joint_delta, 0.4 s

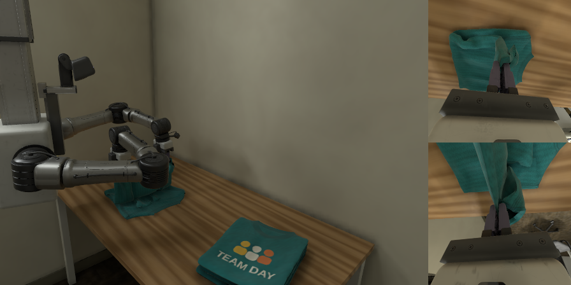R joints 87 17 -81 125 92 -92 89, 332 18 180, -3 11 -99, 32 -94 -11, 3. L joints 99 27 -98 96 92 -85 -93, 555 96 179, 11 3 -99, 33 -95 0, 5. Torso joints 209. Base. Camera 204 -1237 690, 40 87 -29, 91 -41 3

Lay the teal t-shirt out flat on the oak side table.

R516411538458515527549499 L537604513599490472495495 B500500500
